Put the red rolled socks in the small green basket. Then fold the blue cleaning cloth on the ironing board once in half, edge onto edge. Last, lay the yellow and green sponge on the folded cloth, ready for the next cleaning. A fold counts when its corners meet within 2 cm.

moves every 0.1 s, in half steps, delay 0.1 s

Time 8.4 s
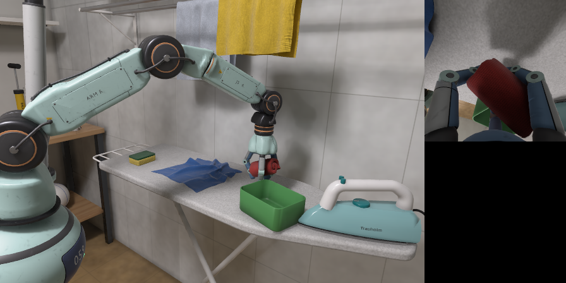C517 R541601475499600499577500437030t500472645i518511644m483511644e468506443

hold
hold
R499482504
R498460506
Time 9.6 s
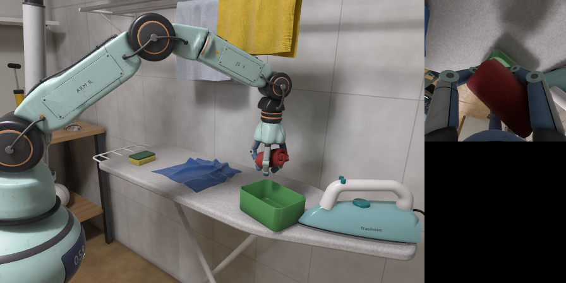C517 R543587452500600501564501423030t500472645i518510643m483510644e464495430

R508506431500516500500
R506504452500510500500
R502502473
R500500492498502499500
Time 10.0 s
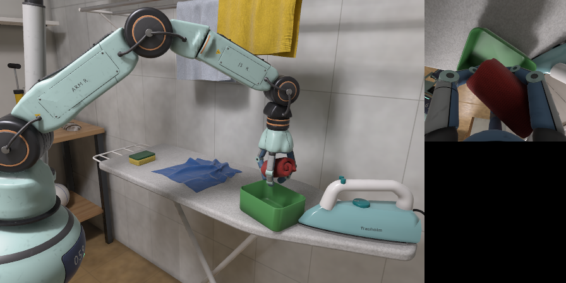C517 R543588441499600501557501418030t500472645i518510643m483510644e465494425

hold
hold
R496512501
R493528502i497497499m504494497
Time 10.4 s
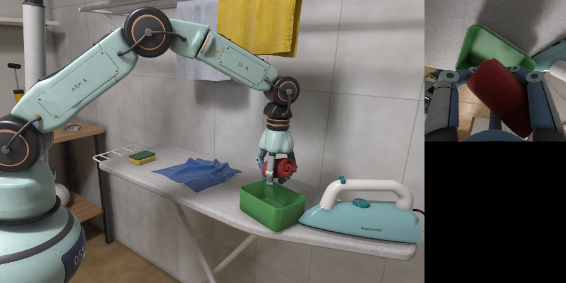C517 R543589441500600500557500418030t500472645i518510643m483510644e464494425

R493544502
R495554503501502498500
R499548502t500509498i495495498m507493496
R500536500
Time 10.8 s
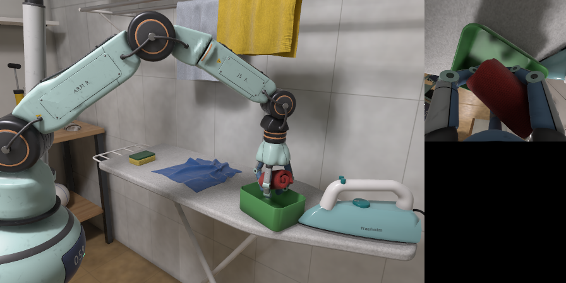C517 R542599441500600500556500417030t500472645i518510644m483510644e467497426

R500518500
hold
hold
Rt500507498i496497498m506494497
Rt500502499i499499499m502498499
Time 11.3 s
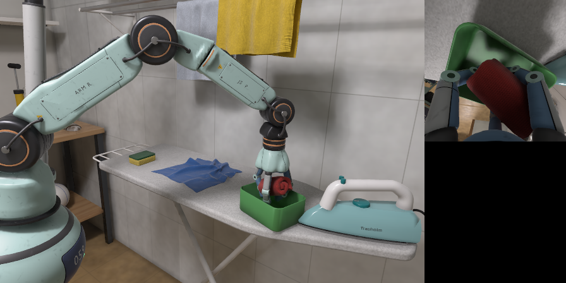C517 R542602441500600500556500417029t500473645i518510644m482510644e467498426

Rt500499500i501500500m499501500
Rt500497500i503501500m497501500
Rt500495500i505502500m496502500
Rt500482501i519511502m481511502
Rt500482501i521512502m479513502
